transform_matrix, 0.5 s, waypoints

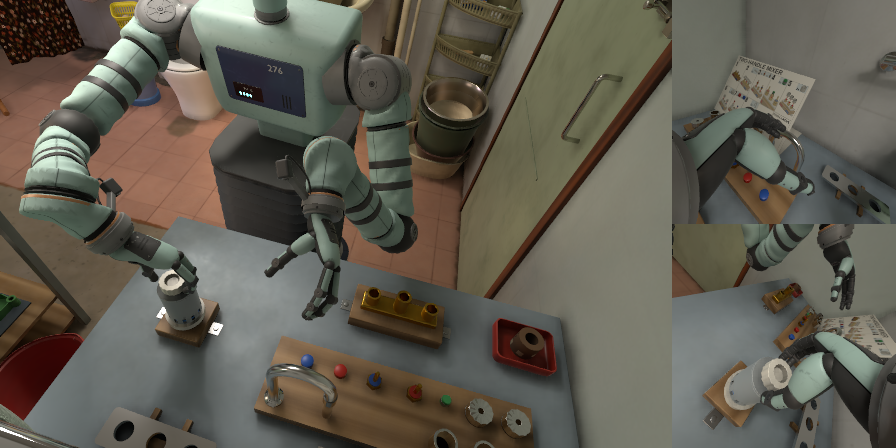R 540 33 144, 0 0 -100, -14 99 0, 47, tips 12 9 104, 18 69 105, 4 69 105. L 531 239 225, 72 -39 -57, -47 -88 0, 74, tips 12 4 105, 18 -82 105, 3 -83 105. Base. Camera 788 353 689, -65 -15 -75, -32 94 9
right matrix: -0.990 -0.139 -0.002 0.540 -0.139 0.990 -0.002 0.033 0.002 -0.002 -1.000 0.144; gripper: 0.047; thumb: 0.012 0.009 0.104; index: 0.018 0.069 0.105; middle: 0.004 0.069 0.105
left matrix: 0.504 -0.475 0.721 0.531 -0.271 -0.880 -0.390 0.239 0.820 0.001 -0.573 0.225; gripper: 0.074; thumb: 0.012 0.004 0.105; index: 0.018 -0.082 0.105; middle: 0.003 -0.083 0.105
base: 0.000 0.000 0.000

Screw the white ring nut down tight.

right matrix: -0.744 -0.668 0.001 0.540 -0.668 0.744 -0.001 0.035 0.000 -0.001 -1.000 0.145; gripper: 0.021; thumb: 0.012 0.017 0.104; index: 0.018 0.062 0.105; middle: 0.004 0.063 0.105
left matrix: 0.505 -0.475 0.721 0.531 -0.271 -0.880 -0.390 0.240 0.820 0.001 -0.573 0.224
